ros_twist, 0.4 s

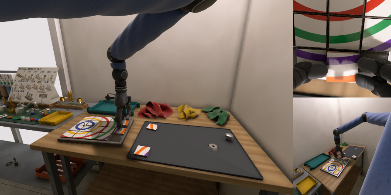R 709 -82 40, 0 0 -100, 90 44 0, 46, tips 0 -35 159, 15 34 160, -15 34 160. Base. Camera 225 -571 390, 79 54 -29, 56 -83 -1

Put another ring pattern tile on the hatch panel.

twist: {linear: {x: 0.002, y: 0.001, z: -0.023}, angular: {x: 0.00, y: 0.00, z: 0.00}}
gripper: {position: 0.031}
thumb: {thumb_x: 0.000, thumb_y: 0.000, thumb_z: 0.000}
index: {index_x: 0.000, index_y: 0.000, index_z: 0.000}
middle: {middle_x: 0.000, middle_y: 0.000, middle_z: 0.000}
cmd_vel: {linear: {x: 0.000, y: 0.000}, angular: {z: 0.000}}
